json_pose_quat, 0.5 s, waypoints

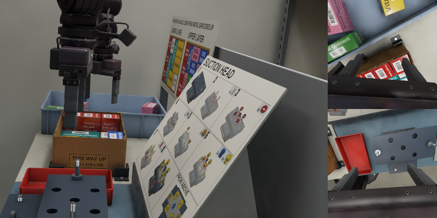R 408 -348 220, 0 0 -100, 0 -100 0, 110. L 426 195 141, 1 0 -100, 88 -48 1, 89. Base. Camera 491 -1118 409, 10 97 -22, 99 -8 9
{"right": {"position": [0.408, -0.348, 0.220], "rotation": [0.001, -1.000, 0.000, 0.001], "gripper": 0.110}, "left": {"position": [0.426, 0.195, 0.141], "rotation": [0.001, 0.860, 0.510, 0.006], "gripper": 0.089}, "base": [0.000, 0.000, 0.000]}

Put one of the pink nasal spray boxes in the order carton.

{"right": {"rotation": [0.000, -1.000, 0.000, 0.001]}, "left": {"position": [0.397, 0.240, 0.140], "rotation": [-0.002, 0.943, 0.334, 0.006]}}
